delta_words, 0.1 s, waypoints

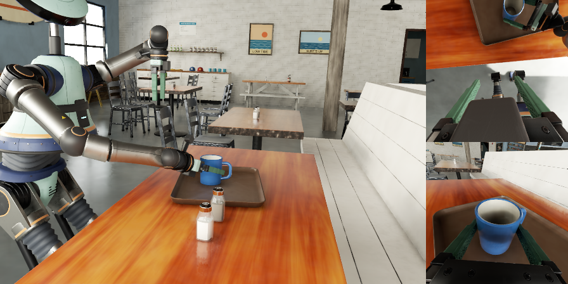R 9 386 1373, 61 35 72, 76 0 -65, 80. L -202 139 1498, 0 100 0, -19 0 -98, 80. Camera 439, 1 20 98, 100 -3 0

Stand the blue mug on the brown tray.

R left 19 up 16 near 23 tipaway 0 L right 0
